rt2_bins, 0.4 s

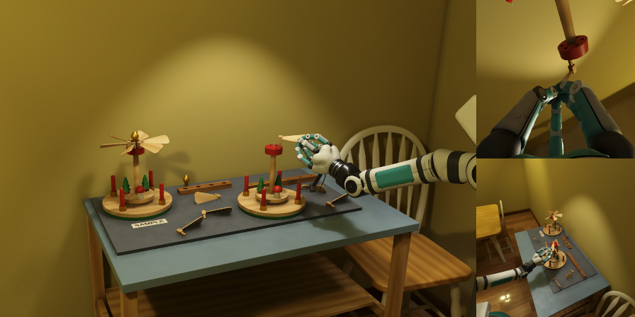R 701 341 244, 87 43 25, -32 11 94, 3, tips 0 -3 146, 11 -3 146, 6 10 146, -7 12 146, -11 -2 148. Base. Camera -911 898 772, 92 -20 -33, -20 -98 2

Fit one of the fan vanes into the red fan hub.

0 136 125 118 128 127 146 255 128 128 128 128 128 128 128 128 128 128 128 128 128 128 128 128 128 128
